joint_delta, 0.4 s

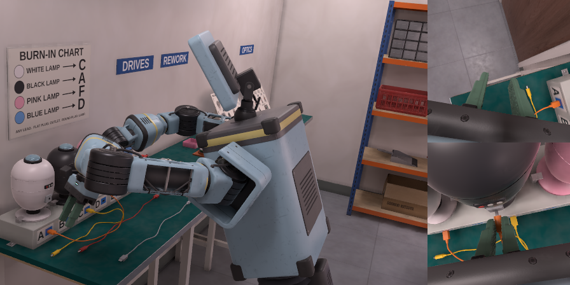R joints 117 -4 -101 67 -112 73 -102, 618 75 160, 51 -1 -86, -2 -100 0, 11. L joints 138 60 -120 121 -106 91 -60, 463 375 182, 21 40 -89, 88 -48 0, 34. Torso joints 444. Base. Camera -322 1352 807, 34 -90 -28, -92 -38 10

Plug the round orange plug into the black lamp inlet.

R494484501445507490460489 L498498500496500498498500 B500500500
